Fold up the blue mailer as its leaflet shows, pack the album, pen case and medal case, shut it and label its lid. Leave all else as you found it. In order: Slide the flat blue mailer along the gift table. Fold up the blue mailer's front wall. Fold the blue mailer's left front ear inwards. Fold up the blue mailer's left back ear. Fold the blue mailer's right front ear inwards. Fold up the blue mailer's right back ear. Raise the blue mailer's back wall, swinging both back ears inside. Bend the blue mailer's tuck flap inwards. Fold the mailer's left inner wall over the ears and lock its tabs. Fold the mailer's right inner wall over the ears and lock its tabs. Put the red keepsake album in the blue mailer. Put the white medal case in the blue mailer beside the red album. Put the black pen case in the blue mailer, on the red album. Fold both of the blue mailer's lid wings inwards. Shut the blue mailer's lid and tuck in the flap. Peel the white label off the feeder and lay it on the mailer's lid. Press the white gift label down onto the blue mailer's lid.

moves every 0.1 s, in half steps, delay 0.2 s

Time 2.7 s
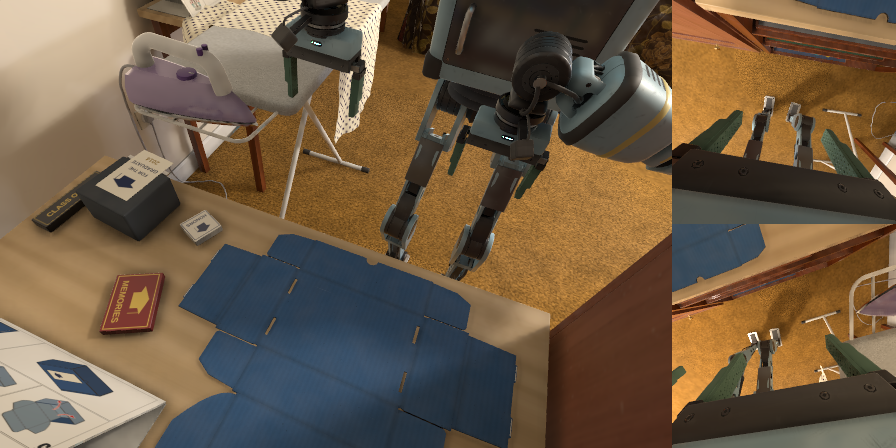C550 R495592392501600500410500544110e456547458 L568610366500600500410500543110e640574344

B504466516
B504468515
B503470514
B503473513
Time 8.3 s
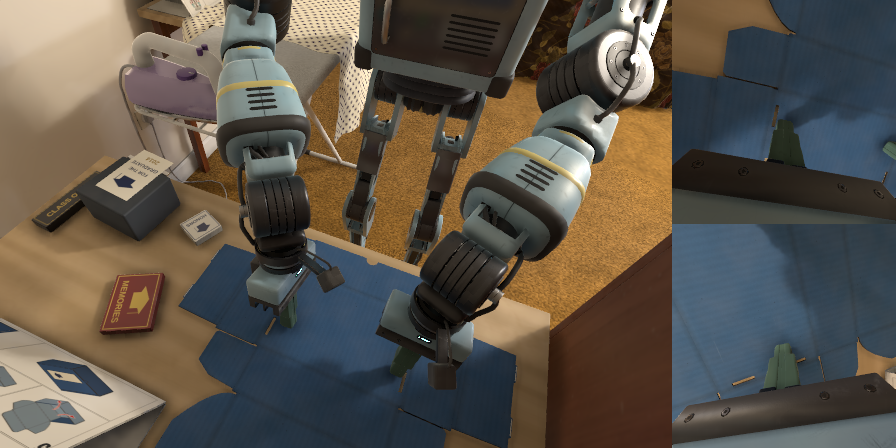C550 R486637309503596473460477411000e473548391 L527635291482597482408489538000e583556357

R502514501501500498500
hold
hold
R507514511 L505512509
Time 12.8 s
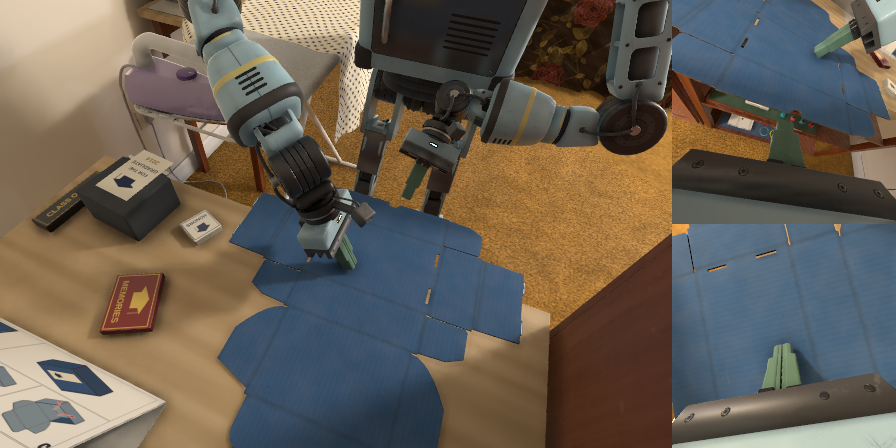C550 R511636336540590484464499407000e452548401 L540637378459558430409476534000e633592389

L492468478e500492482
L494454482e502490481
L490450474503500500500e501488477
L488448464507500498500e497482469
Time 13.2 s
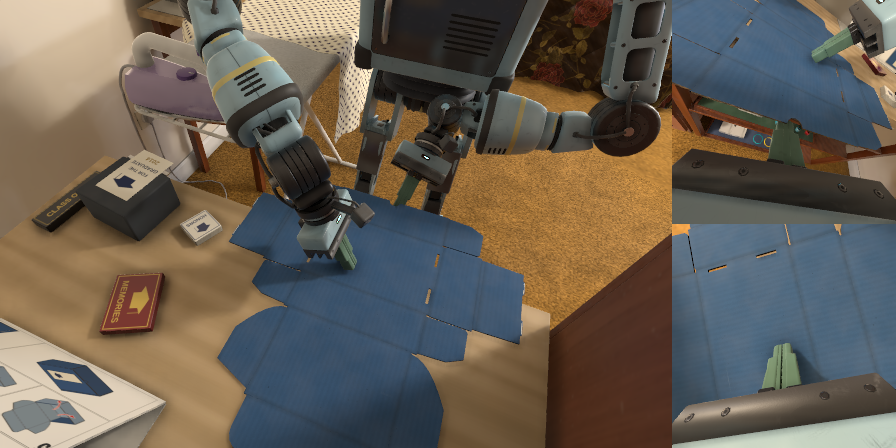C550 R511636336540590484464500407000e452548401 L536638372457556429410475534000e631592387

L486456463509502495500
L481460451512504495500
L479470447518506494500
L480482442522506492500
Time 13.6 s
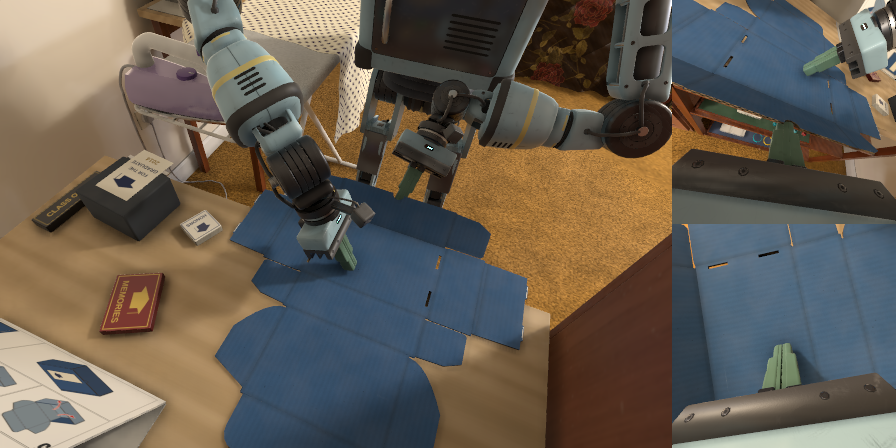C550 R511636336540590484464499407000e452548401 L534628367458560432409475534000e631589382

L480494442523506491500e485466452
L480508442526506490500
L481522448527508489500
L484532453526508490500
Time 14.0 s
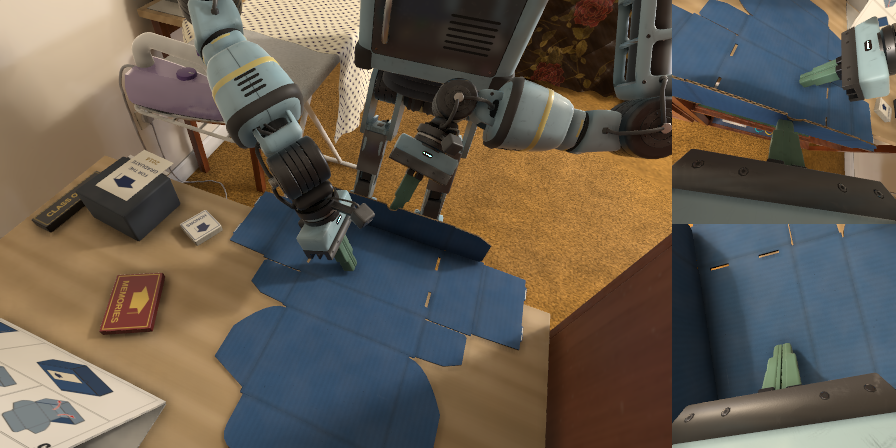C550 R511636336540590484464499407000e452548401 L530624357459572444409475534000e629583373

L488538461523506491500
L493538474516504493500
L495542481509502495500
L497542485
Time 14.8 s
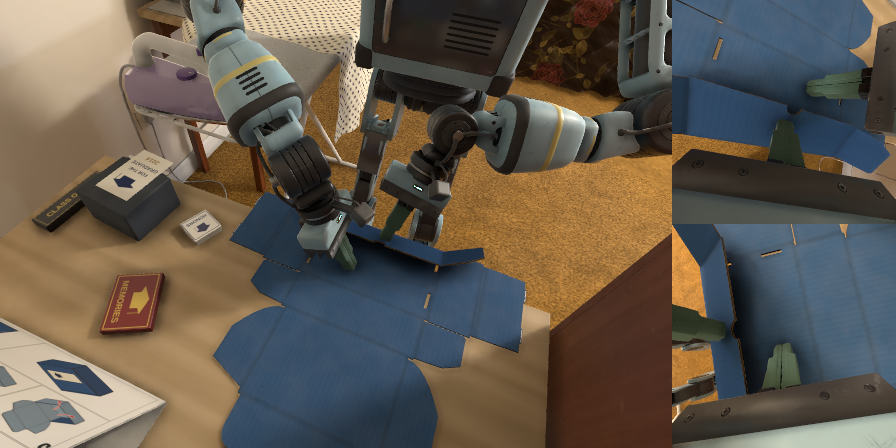C550 R511636336540590483464499407000e453548401 L526630347462585464410474534000e624577366

hold
hold
hold
L501526493
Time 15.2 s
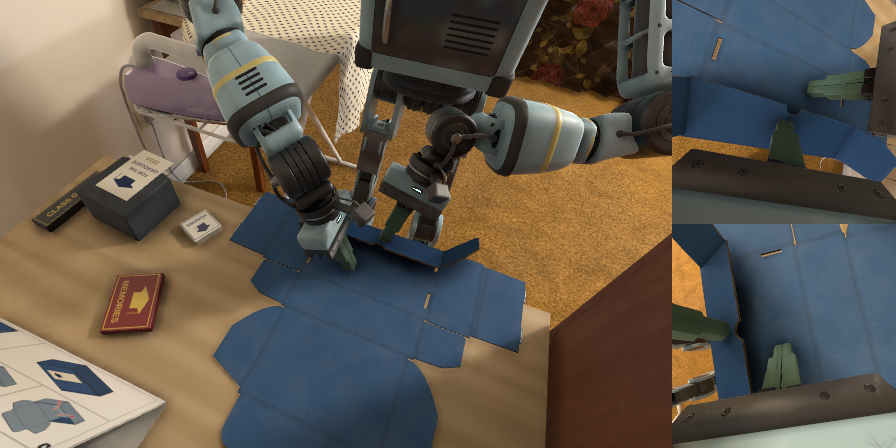C550 R511636336540590483464499407000e452548401 L526631347462585464410474534000e624578366

hold
R501516506
hold
hold
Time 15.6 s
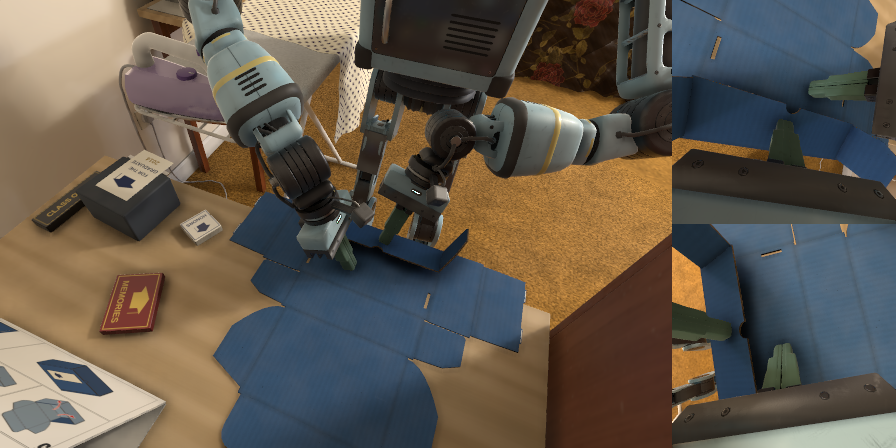C550 R511636336540590484464499407000e452548401 L526632347462586465410474534000e624578366

hold
L507492511
L514466527e514490493
L522460552508502496500
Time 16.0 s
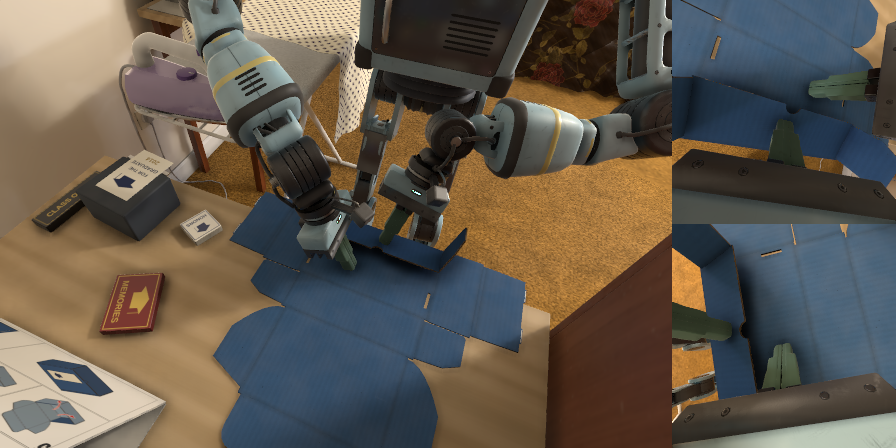C550 R511636336540590484464499407000e452548401 L526632347462586465410474534000e624578366

L532468562514504493500
L554488555516506487500
L575506538515506479500
L593518522514504473500e546480494
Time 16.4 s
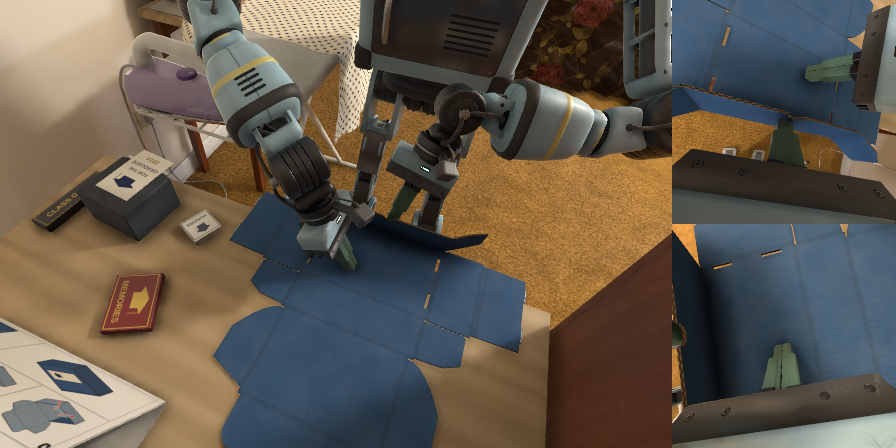C550 R511636336540590484464499407000e452548401 L530624356464588469409475534000e627576365

R502512507503500503500 L599524512511502470500e546478494
R502498517505498509500 L598530500511502468500
R500484531509498518540 L589532498511502468500
R495482537508500519540 L555520499507502479500
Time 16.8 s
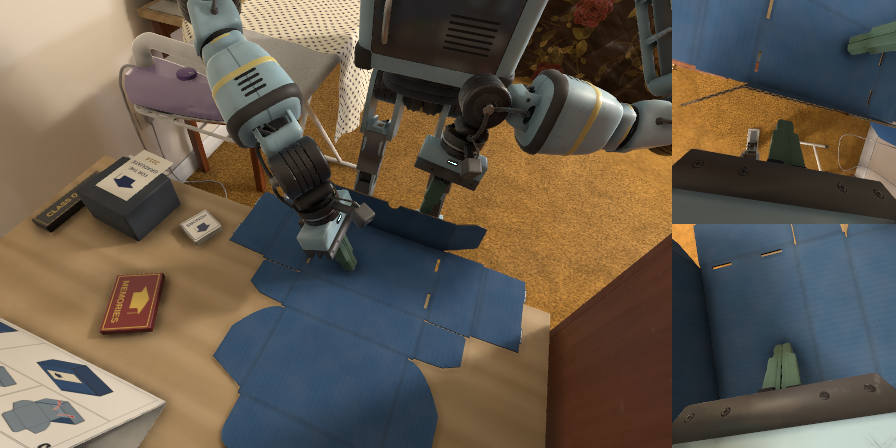C550 R511636336540590484464499407000e452548401 L549627361480596479407488534000e637573365

R488492542509500518540 L520508501
R486504548507500516500
R486504545506500515500
R487508544507500514500e497480497
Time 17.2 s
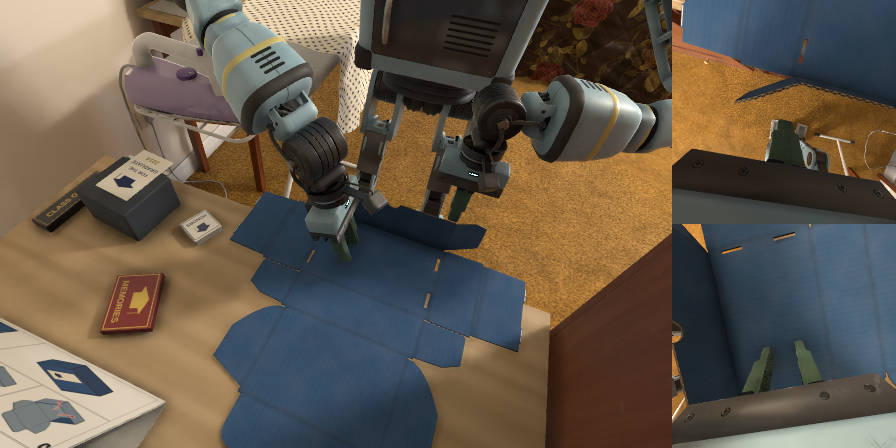C550 R511633344528595490465500406038e451541399 L561631361494598483407500536000e641571365

R491508536505500512500e501484496
R495514522504500508500
R498518509
R500520503
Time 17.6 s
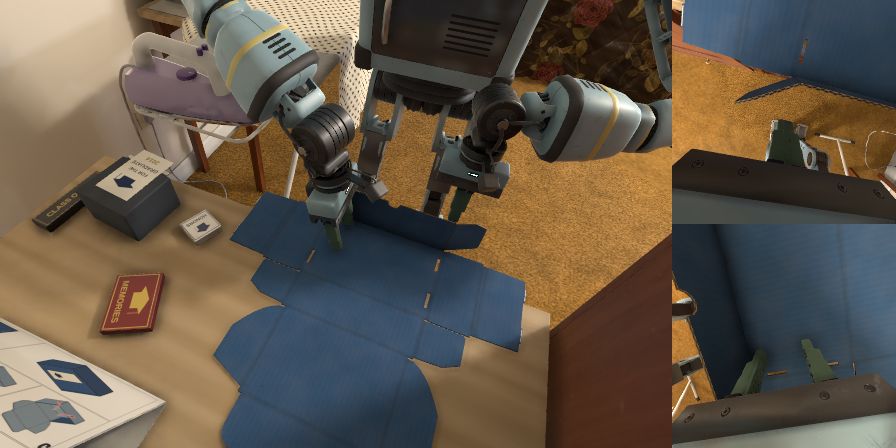C550 R508634352518598493465500406050e449537399 L561631361494598483407500536000e641570365

R502520501
R500520500
R499526502
hold
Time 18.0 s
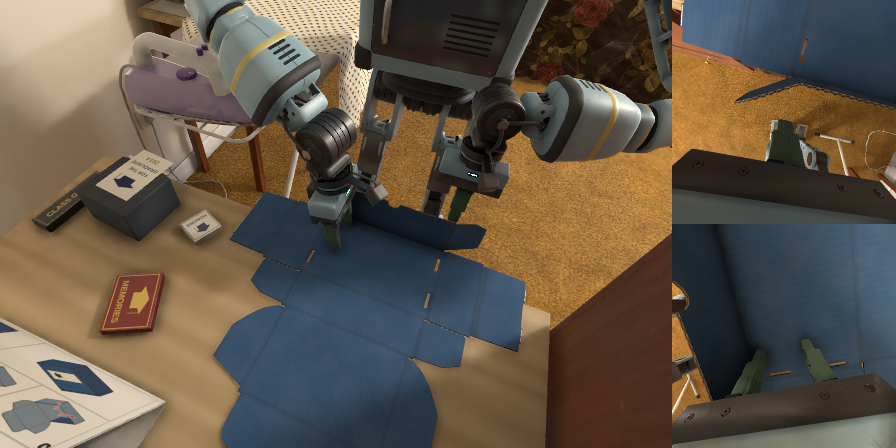C550 R508637353516598494465500406050e450539399 L561631361494598483407500536000e641570365

hold
hold
hold
hold
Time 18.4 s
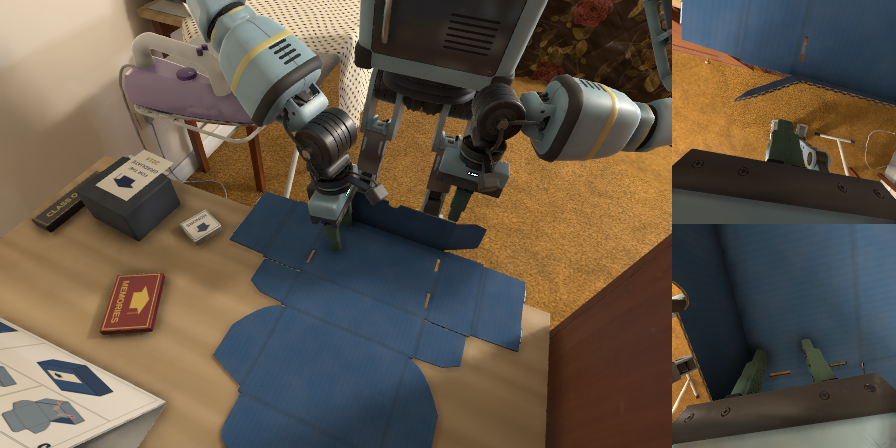C550 R508637353516598494465500406050e450539399 L561631362494598484407500536000e641571365

hold
L498500496
L498500493
hold
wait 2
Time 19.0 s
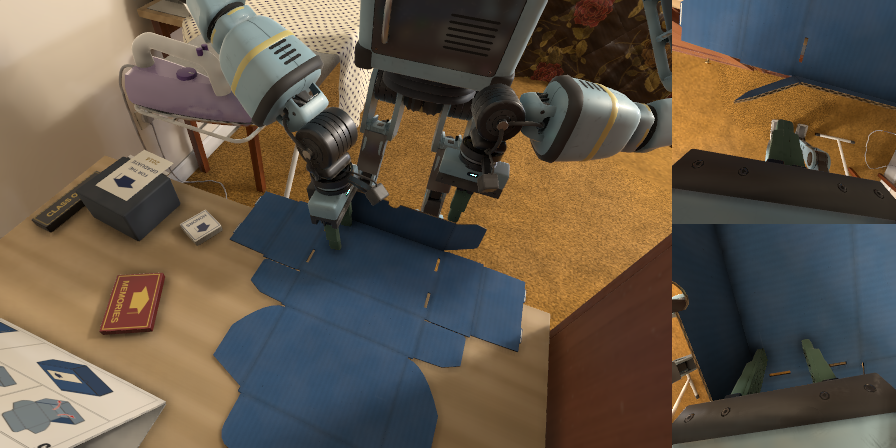C550 R508637353516598494465500406050e450539399 L561631361494598484407500536000e641571365

Le499510507
L497500497e500528526
Le500544541
Le498548550
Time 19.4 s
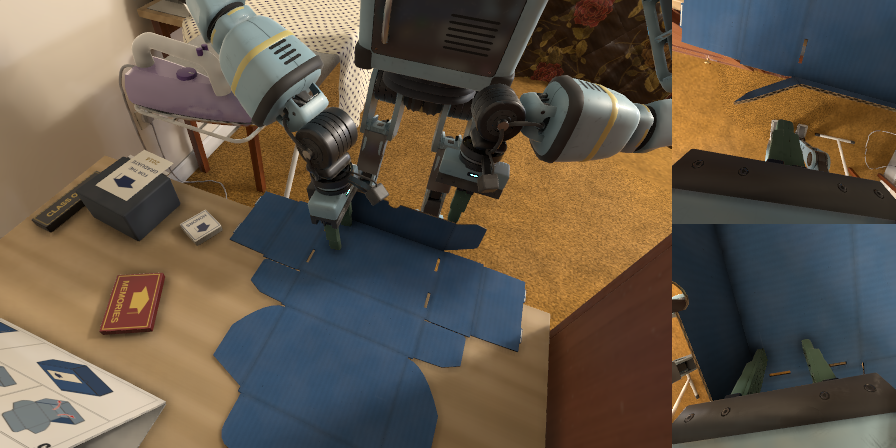C550 R508637353516598494465500406050e450539399 L561631361494598484407500536000e641571365

Le495548553
L498500496e492546553
L497500497e488544555
Le484542557
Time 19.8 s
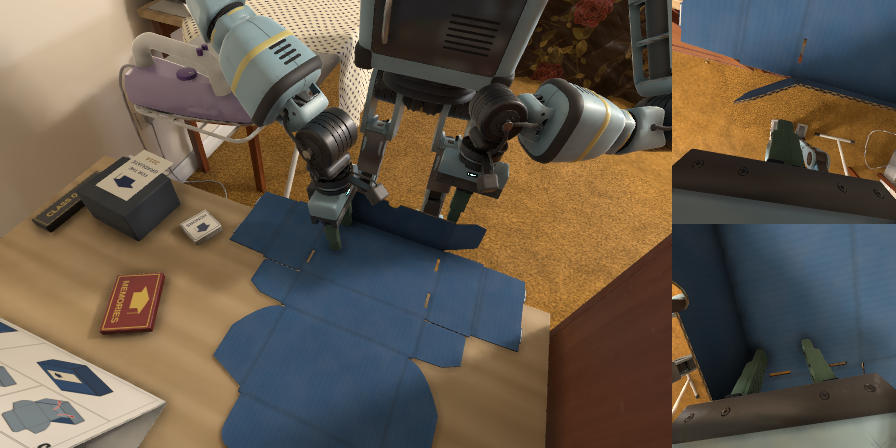C550 R508637353516598494465500406050e450539399 L561631361494599484406500535000e641581375

L498500496e481538557
Le477538559
Le477534556
hold
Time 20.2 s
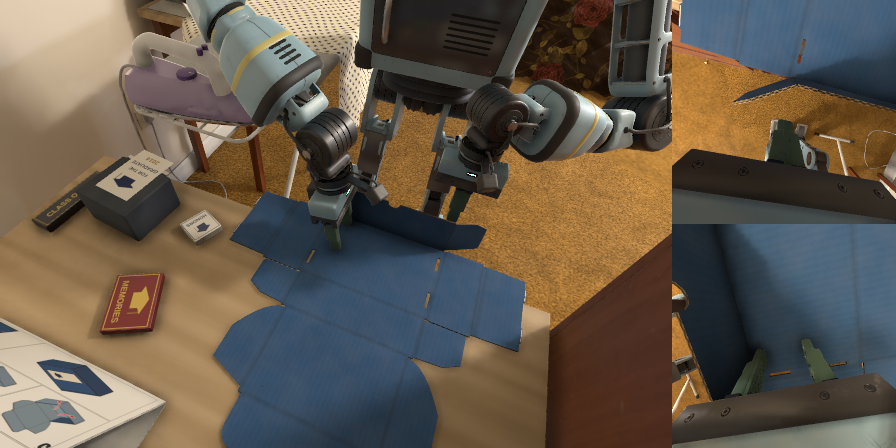C550 R508637353516598494465500406050e450539399 L561631361494599484406500535000e638590387

hold
L498500496
hold
hold
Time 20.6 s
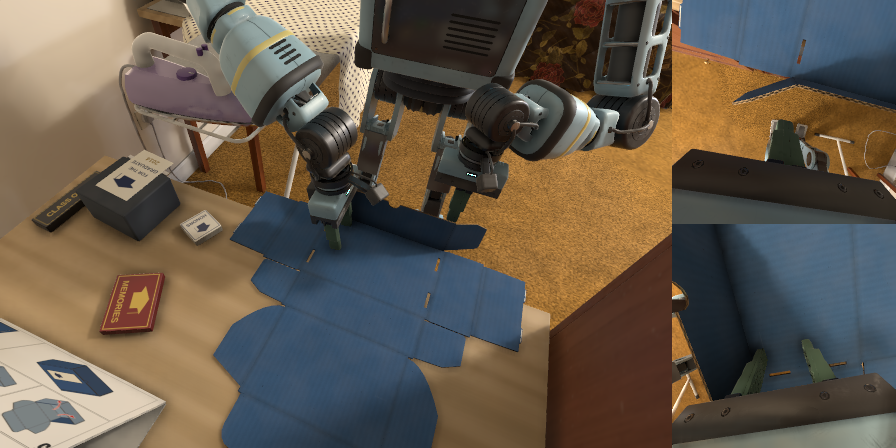C550 R508637353516598494465500406050e450539399 L561631361494599484406500535000e635594394

L516508471500504500500
L531516443500508500500
L532512430497506500500
L519506436497502503500
L507500438501500508500
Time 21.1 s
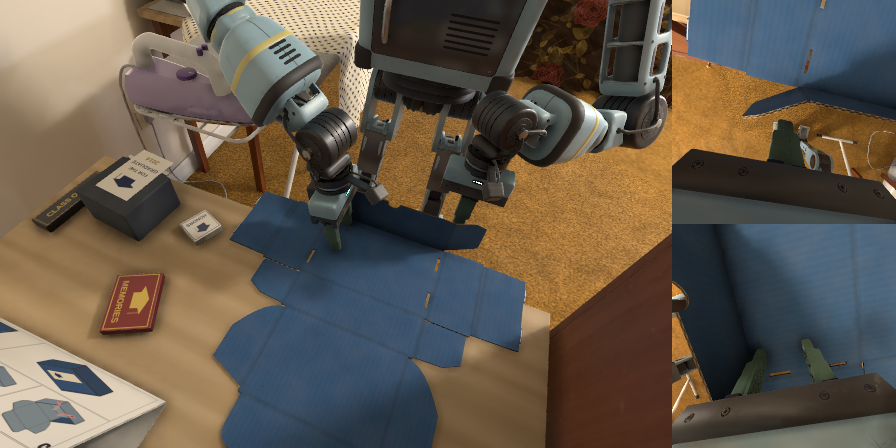C550 R508637353516598494465500406050e450539399 L564632356494599484407501538000e638592392

L496500439504500514500
L485502443512500520500
L472502449519500524500
L459500458525502520500
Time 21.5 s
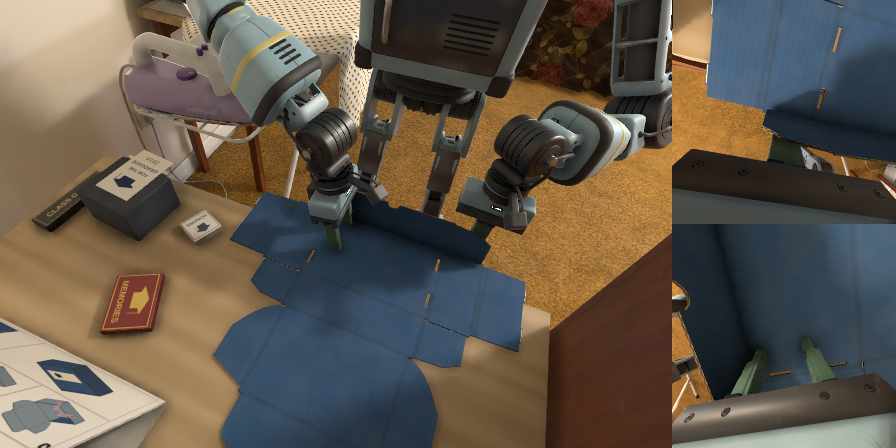C550 R508637353516598494465500406050e450539399 L566633343488598484408495539000e639590388

L449500468526504516500
L442500483528506507500
L439502496527506499500
L441502511522506489500
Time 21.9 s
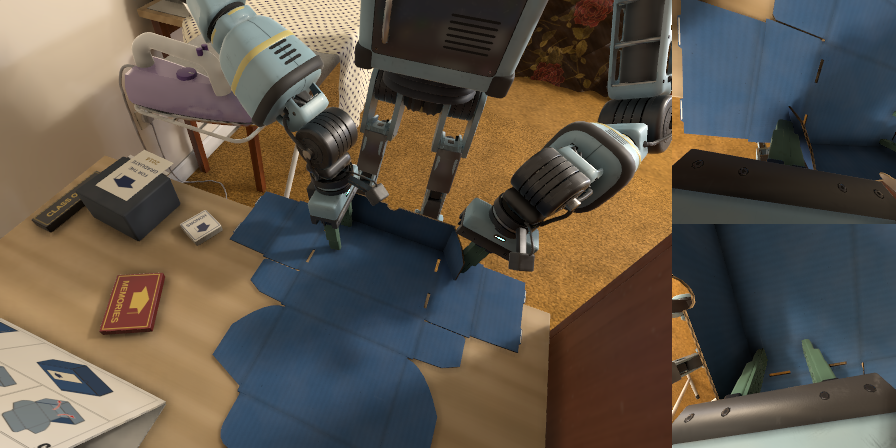C550 R508637353516598494464500407050e450539399 L558633334473596501411475538000e632588382

L447502526520506482500
L457500537517506483500
L468502541511504486500
L481504539506502489500
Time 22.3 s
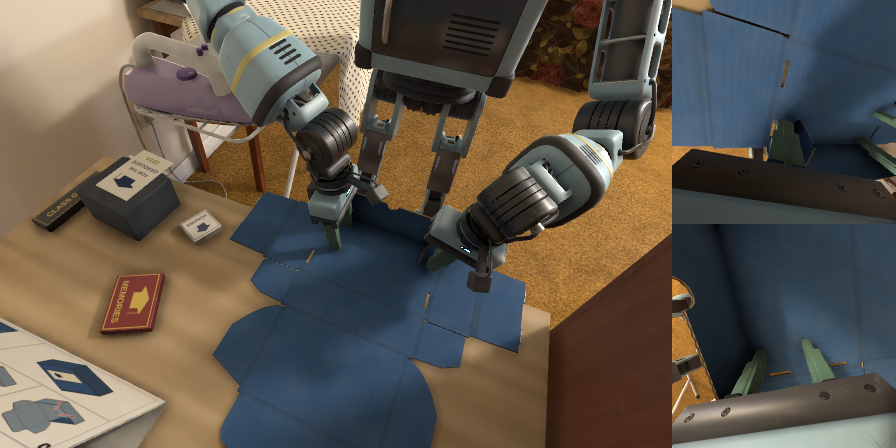C550 R508637353516598494464500407050e450539399 L546633337480596520411473537000e616586375

L488502534505502491500
L495502519
L498502506
hold
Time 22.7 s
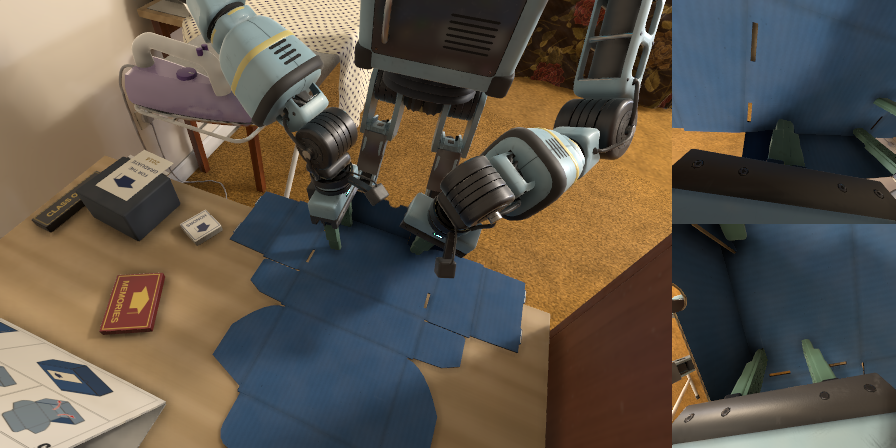C550 R508637353516598494464500407050e450539399 L541633345489596526410479538000e610586375

hold
hold
hold
L501504498
hold
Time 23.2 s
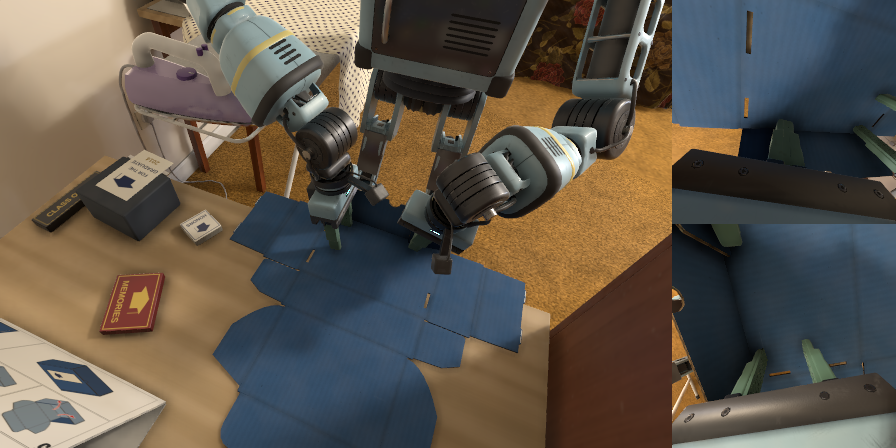C550 R508637353516598494464500407050e450539399 L541633346489596527410479538000e610586376

hold
hold
L512502466496498507500
L528502435489496517500
L548500433482494522500
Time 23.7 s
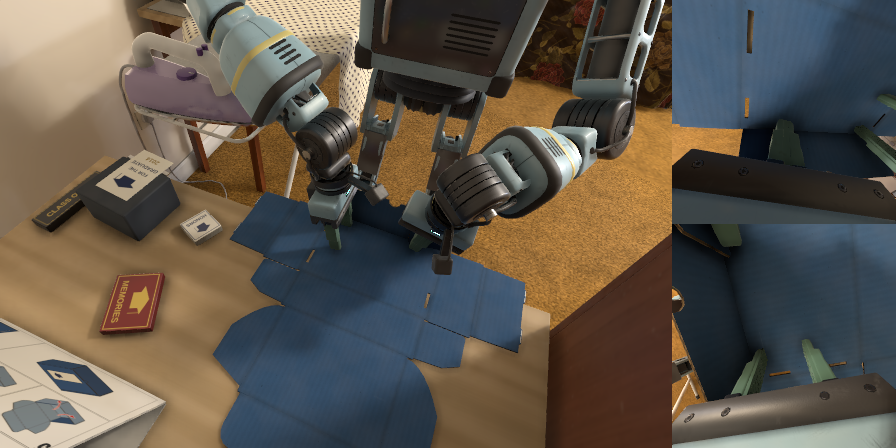C550 R508637353516598494464500407050e450539399 L541633346489596527410479538000e610586376

L559494447478492521540
L555472449474492515540
R499526502500498500500 L543448442472492508540
R500526500493500502500 L522444435475492508540
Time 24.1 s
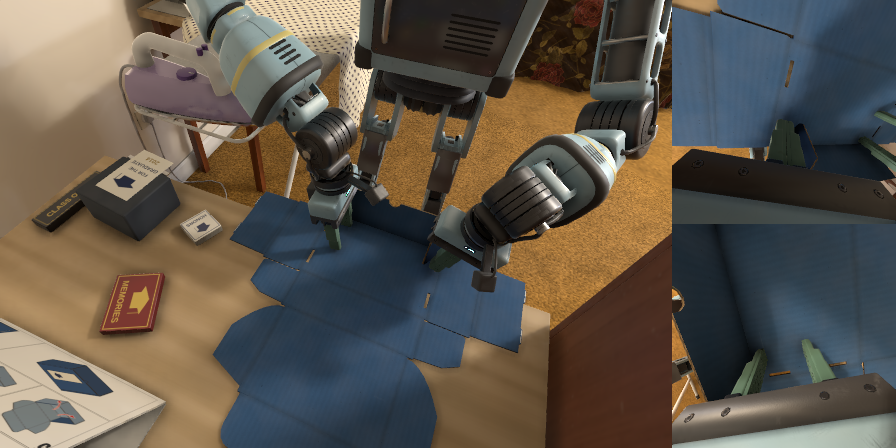C550 R508637353516598494464500407050e450539399 L550633334475596514412472537006e622587377

R500526500485502506500 L503454433478492511540
R501526498481502508500 L493462432480492515527
R501524498479504506500 L492464431480492515500
R503524497481504505500 L491468433478492518500
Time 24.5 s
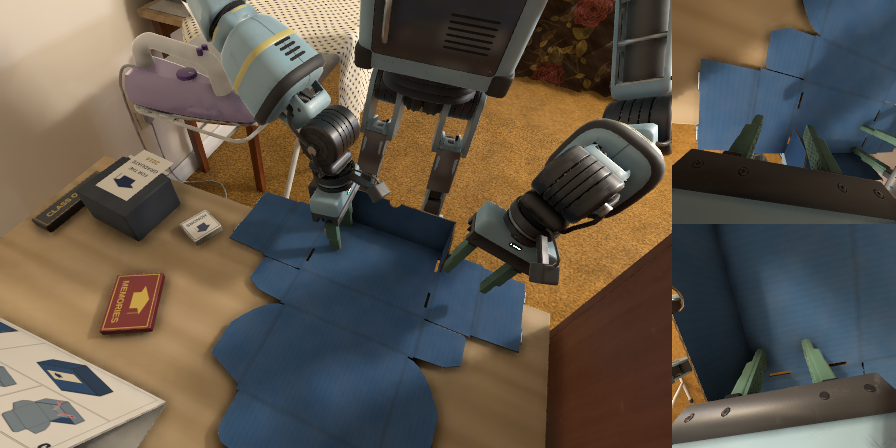C550 R508637353513598488464493407050e450538399 L556622321468594495411472537064e629585375

R501522496483504504500 L486476439476494519500
R501522496489502501500 L483490452473496520500
R501522496496502499500 L478502467472498521500
L475520477472498521500
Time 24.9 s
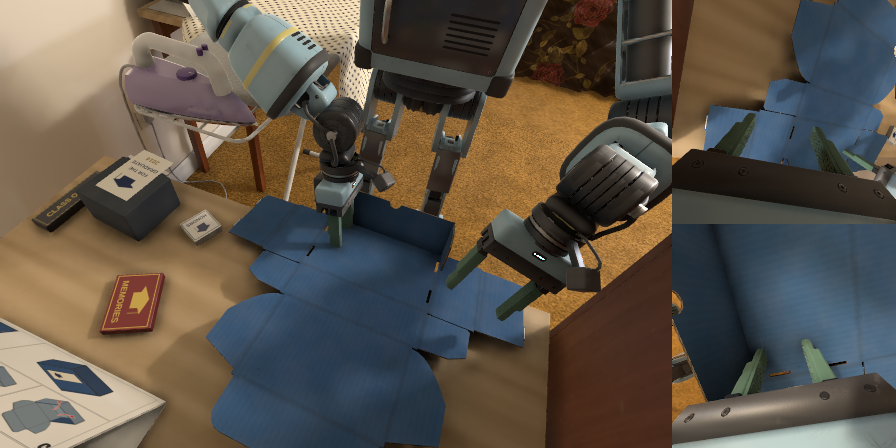C550 R508637353507596473463478410050e449539400 L554614308457587478413467537076e630584374

L475538480475498518500
L480554483484500510500
L483562486
L478552492
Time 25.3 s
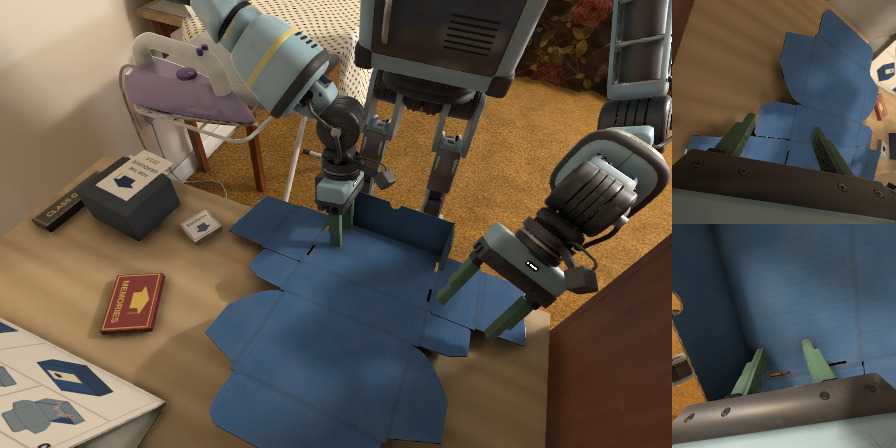C550 R508637353506596471463475410050e449539400 L549618302446574460418463543076e630588380

L472532500
L479502506
L487476513
L488464518
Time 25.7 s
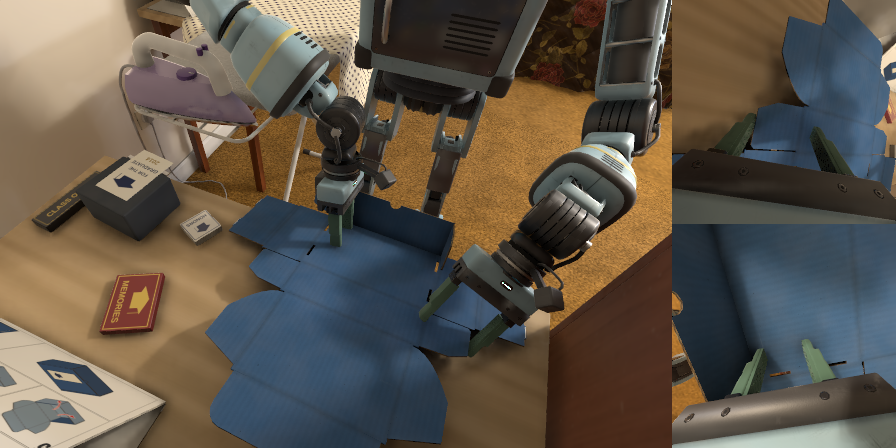C550 R508637353506596471463476410050e449539400 L545628301445572458418463545077e626590382

L482460522
L478460521
L472464521
L464472525500500500500
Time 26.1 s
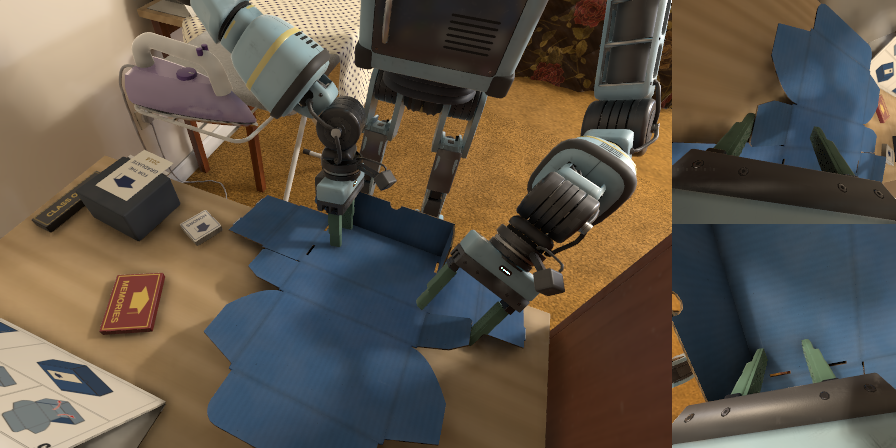C550 R508637353506596471463476411050e449539400 L543620304445572458418463544077e626590382

L454478527500500497500
L446486528498498493500
L443494523495496488500
L442510520493496484500
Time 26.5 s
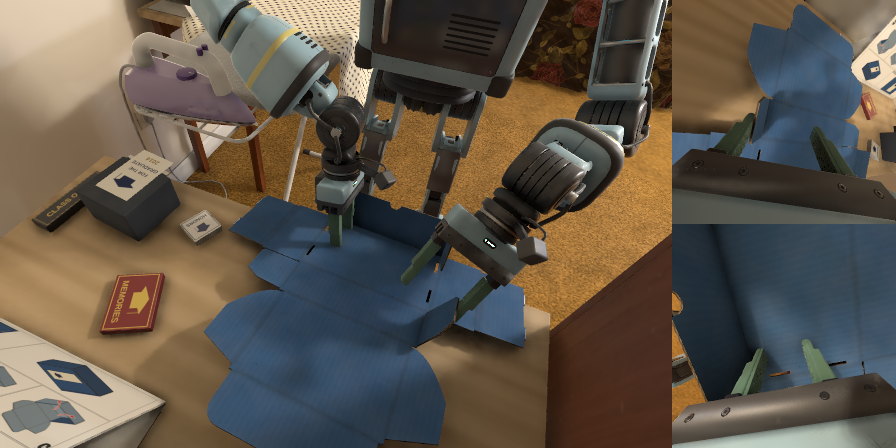C550 R508637353506596471463475411050e449540400 L536614309445572458418464544076e622591382

L445522514492496481500
L451536509492494481500
L458542504493494484500
L469544500496496486500
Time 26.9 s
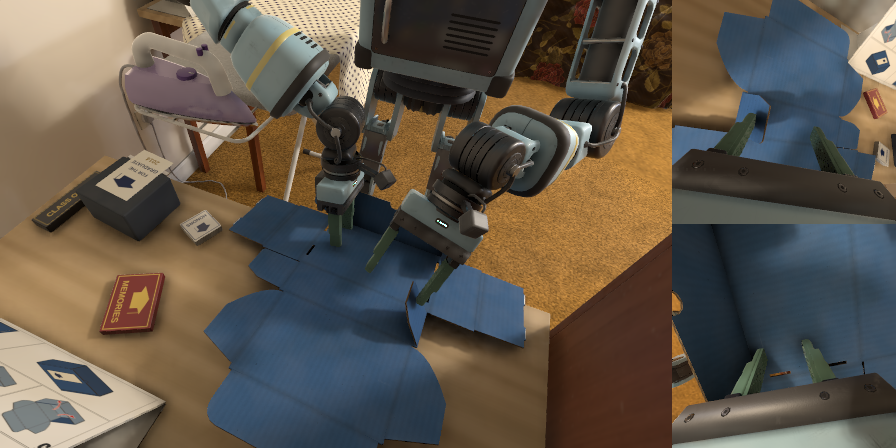C550 R508637353506596471463475411050e449540400 L524615314455576453413476543076e610591383

L478536495496498492500
L488522495498500496500
L497510497
hold
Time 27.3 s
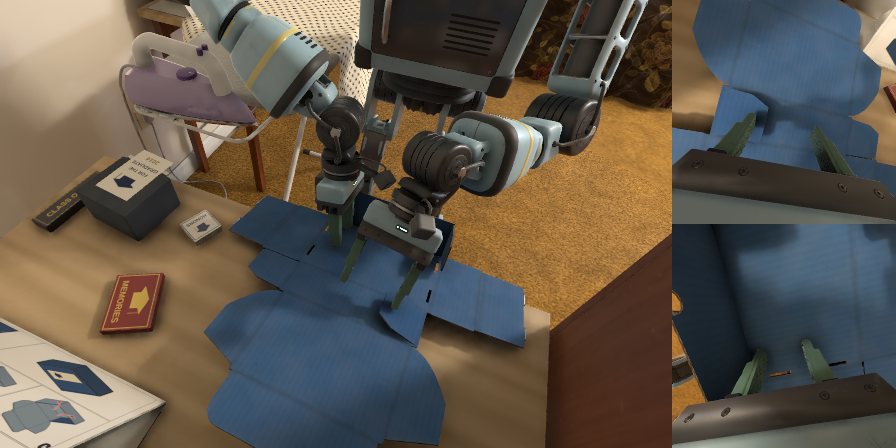C550 R508637353506596471463476411050e449539400 L517623315465578448410487541076e601590384

hold
hold
hold
L500504497e505498494
Le515490476
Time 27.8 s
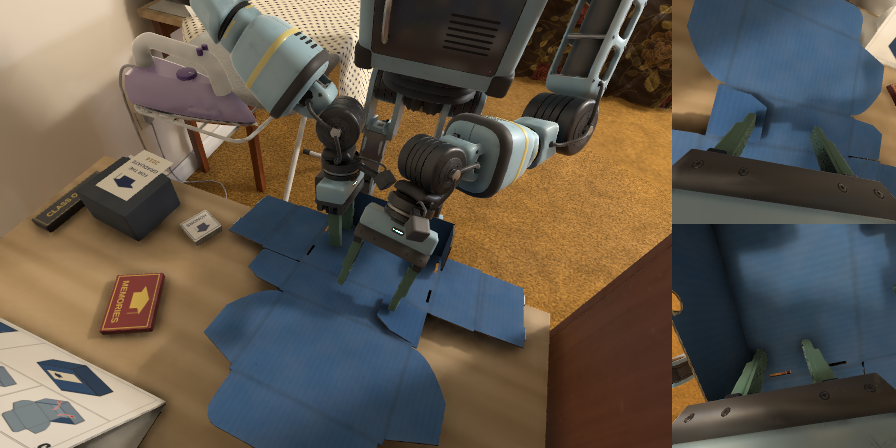C550 R508637353506596471463476411050e449539400 L516624315465578448410487542076e600590384

L500504497e523480462
Le526474456
L500504497e524472455
L501506498e521470455
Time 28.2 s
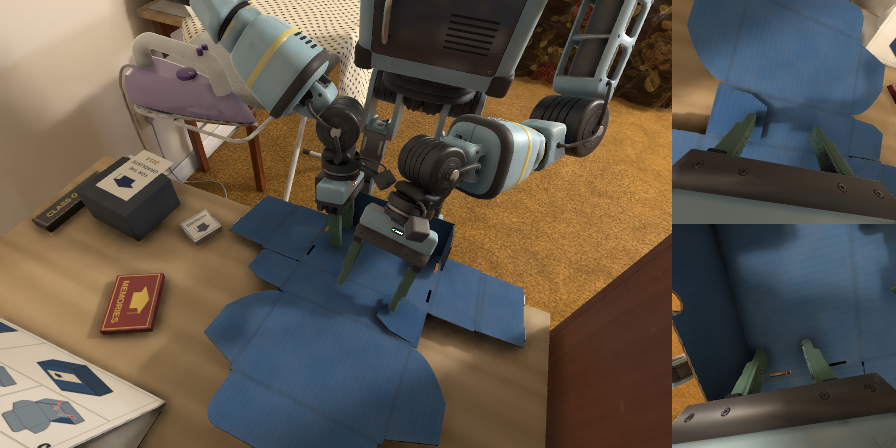C550 R508637353506596471463476411050e449540400 L516624315465578448410488541076e603588380

Le520468457
Le516464459
L500504497503500500500e511466462
Le506478477
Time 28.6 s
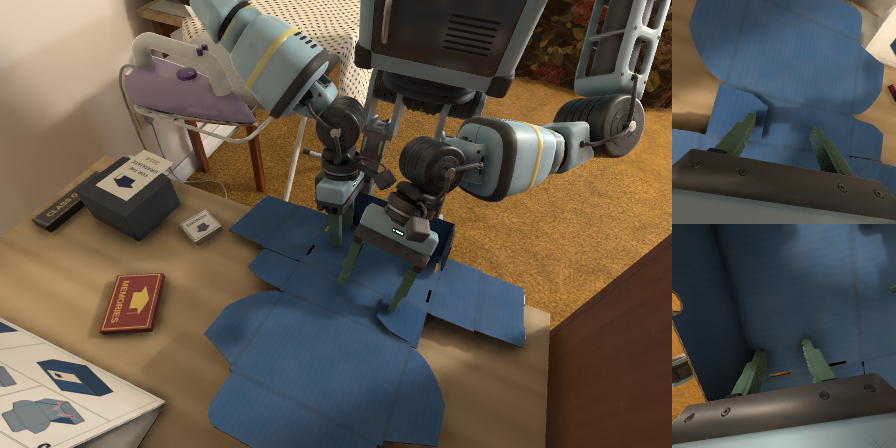C550 R508637353506596471463476410050e449539400 L516624315465578447410488541076e608582370

hold
L501504498
hold
hold
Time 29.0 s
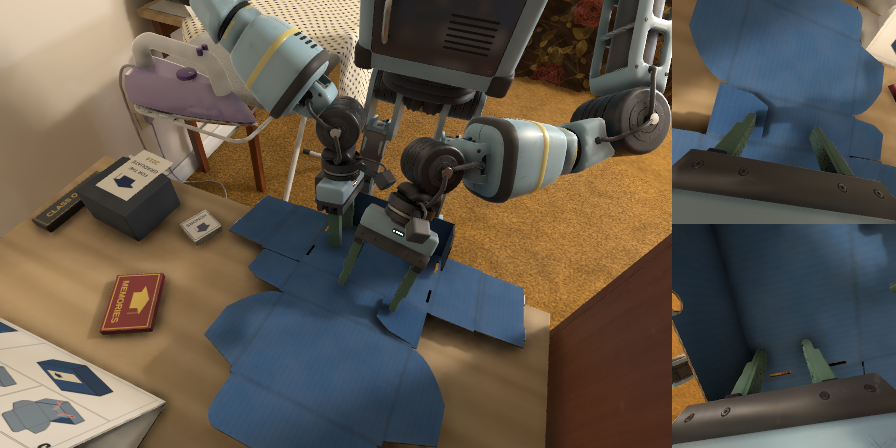C550 R508637353507596472463476410050e449539400 L516624315465578448410487541076e609577365

L521472497503502505500
L545446493505502509500
L565446484506500508500
L572462479512496505500e568476486
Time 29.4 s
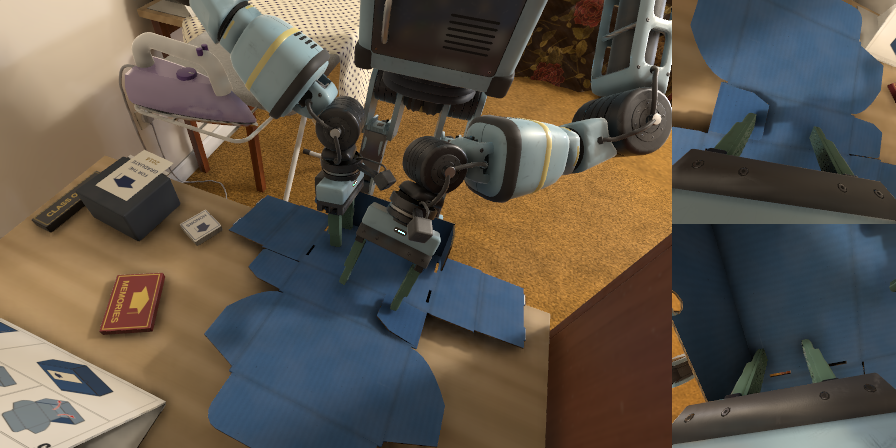C550 R508637353507596471463476410050e449540400 L518622315464578449410486542076e612577365

L564462485528484500500e538470479
R501522496503500497500 L548456498544470494474e503470474
R503522497509500495500e511504493 L529470516546458494500e479484485
R503524497518500491500e512500492 L518486525543450499500e470500496
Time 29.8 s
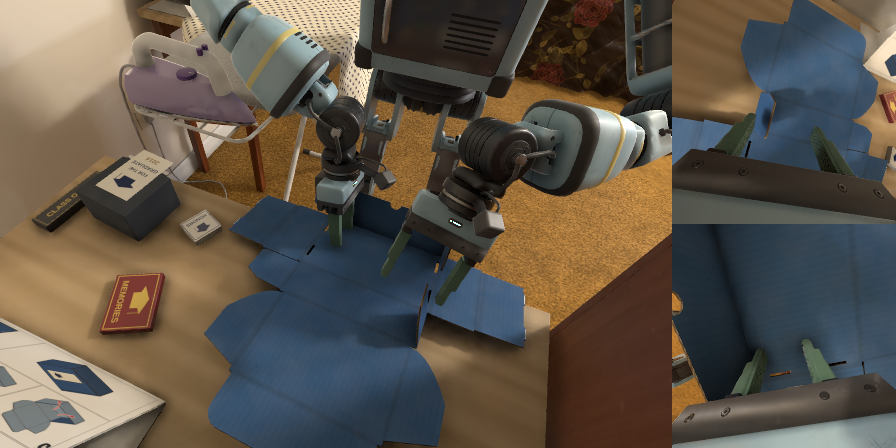C550 R508637353506596471463476411050e449539400 L532611312463582456409478535076e625572361

R501524498520500491500e512504492 L509500533536444501500e469512506
R503524500520500488500e509510495 L505510538533442501500
R503526500520500488500 L504512539530442501500
R504522501519500490500 L504510539530442501500
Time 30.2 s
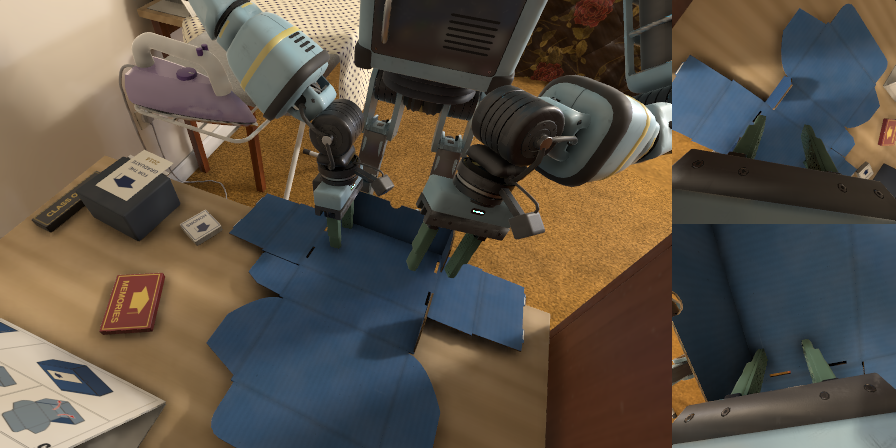C550 R508637353510598481462486409050e450537398 L537607318476593473404474494050e620571360

R504504501512500495500 L504512539530442501500
R503478503505504497460 L502512538530440501500
R501438508504520498460 L503512541529442503500
R494408516506538499460e471438510 L503516544527442502500
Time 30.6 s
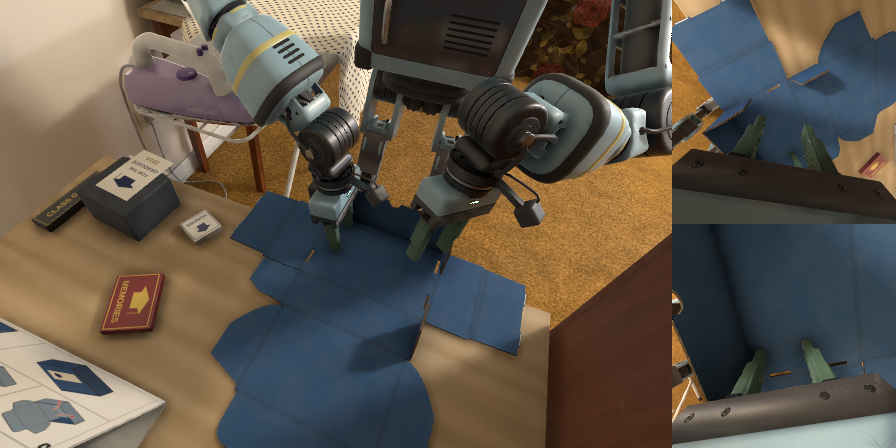C550 R508637353515599494461500408050e451538398 L538609326484598486417479449050e615576364

R496410530506550502466 L506534544528442500500
R495426540506558502500 L504556539527448502500
R498454550503564503500 L504582524517466501500e506530536
R499480558502566504500 L501596511507486501500e508522528
